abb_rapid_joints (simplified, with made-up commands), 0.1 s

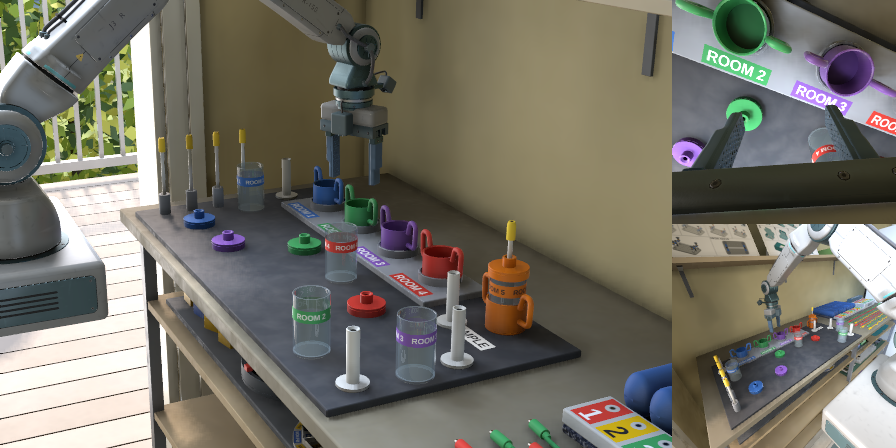R joints 0 41 8 84 -7 54 -18, 645 50 154, 1 -1 -100, 47 -88 1, 74. Torso joints 539. Base. Camera -118 -1502 656, 40 86 -33, 91 -42 0
MoveAbsJ [0.2,41.4,7.9,84.3,-6.9,54.2,-18.0], v10, fine, tool0;
g_MoveTo 74.4;
Set_torso [538.9];
Set_base [0.0,0.0,0.0];

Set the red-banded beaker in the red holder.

MoveAbsJ [2.6,37.9,5.6,91.3,-5.0,50.6,-13.3], v300, fine, tool0;
Set_base [-0.1,0.0,0.0];
